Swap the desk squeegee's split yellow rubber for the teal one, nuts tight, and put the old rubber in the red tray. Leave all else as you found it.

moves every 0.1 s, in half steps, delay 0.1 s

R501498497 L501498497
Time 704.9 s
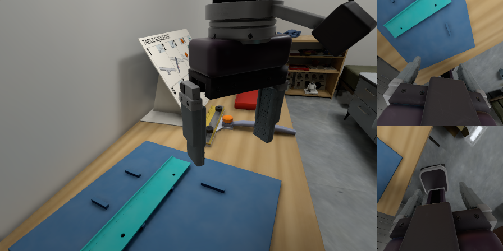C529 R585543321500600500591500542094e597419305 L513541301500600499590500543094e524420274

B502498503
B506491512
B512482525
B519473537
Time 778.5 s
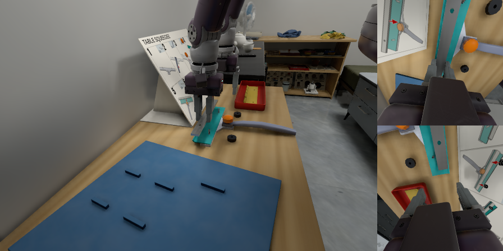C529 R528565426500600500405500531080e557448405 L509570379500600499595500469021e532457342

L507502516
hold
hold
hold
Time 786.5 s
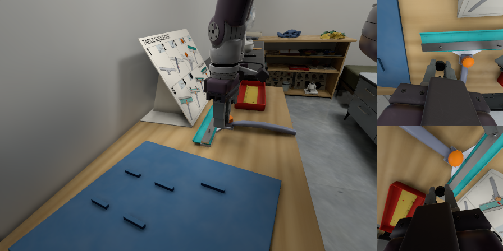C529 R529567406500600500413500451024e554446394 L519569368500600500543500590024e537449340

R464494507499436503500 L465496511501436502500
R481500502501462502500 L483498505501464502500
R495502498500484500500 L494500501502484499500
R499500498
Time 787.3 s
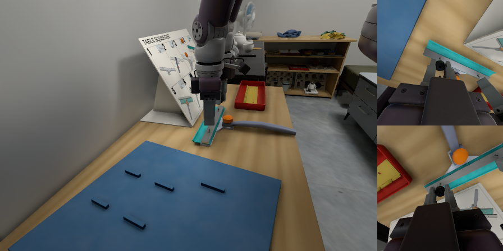C529 R523567408500600499440500420024e552448394 L512568371501600500503500600024e533451340

hold
hold
R502502499 L502502499
R502508499 L502508499
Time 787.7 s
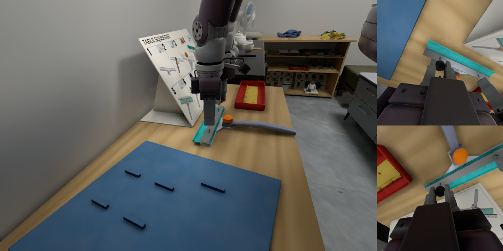C529 R523567408500600499440500420024e552448394 L512568371501600500503500600024e533451340

R502514499 L502514499
R501518497 L504518498501500502500
R501518497501500502500 L504518498
R501516497 L502518499
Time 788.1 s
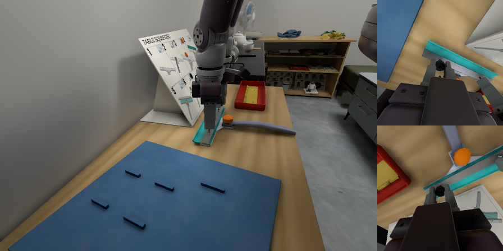C529 R523570408500600499440500420024e551450395 L513572371500600500503500600024e533454341

R502514499 L502516499
R502512499 L501512497
R502506499 L501506497
R501504497 L501504497
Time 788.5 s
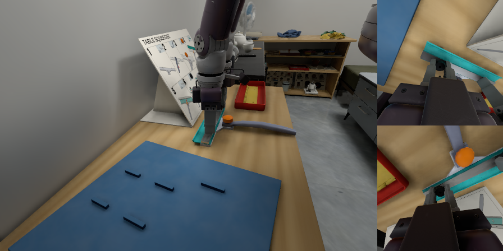C529 R523573408500600500440500420024e550453395 L513575371500600500503500600024e533457341

hold
L501500497
hold
hold
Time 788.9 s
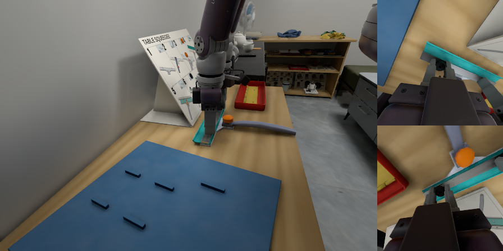C529 R523574408500600500440500420024e550454395 L513575371500600500503500600024e532457341

R501502497500546500500 L501500497498546501500
R501502497500594500500 L501500497498594501500
R501502497500614500500 L501500497498614501500
R501502497502616499500 L501500497499614503500
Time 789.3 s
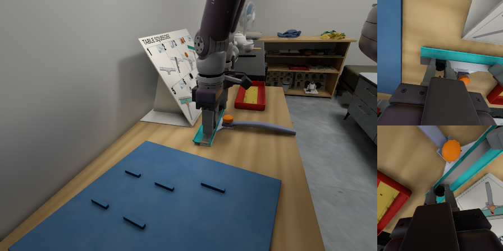C529 R523574408500600500412500452024e550454395 L513575371500600500544500590024e533457341

R501502497502616499500 L501500497499616503500
R501502497500616500500 L502500499498616501500
R501502497500616500500 L502500499498614501500
R501502497500618500500 L502500499500614500500
